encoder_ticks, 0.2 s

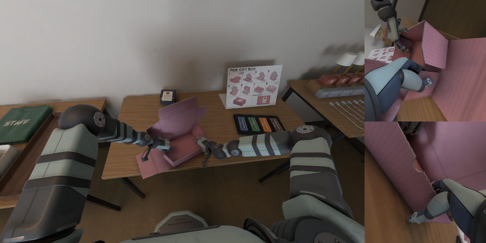R joints 87 46 49 110 4 41 -84, 495 -166 831, 19 -7 -98, 88 46 14, 75, tips 13 -4 104, 18 83 105, 3 83 105, -11 84 102. L joints 106 1 9 89 -25 -2 -88, 505 50 835, 24 6 -97, -3 100 5, 0, tips 13 -33 103, 17 -43 104, 5 -41 104, -10 -45 100. Torso joints 788. Base. Camera 130 -10 1518, 64 -7 -76, -11 -99 0
3034,2570,2606,3303,2094,2510,1098,75,13,-4,104,18,83,105,3,83,105,-11,84,102,3251,2057,2150,3061,1765,2021,1042,0,13,-33,103,17,-43,104,5,-41,104,-10,-45,100,788,0,0,2048

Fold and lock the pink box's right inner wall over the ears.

3037,2560,2612,3311,2110,2523,1115,75,13,-5,104,18,83,105,3,83,105,-11,83,102,3239,2056,2149,3051,1766,2019,1042,0,15,-60,88,16,-27,96,5,-31,98,-10,-46,101,788,0,0,2048
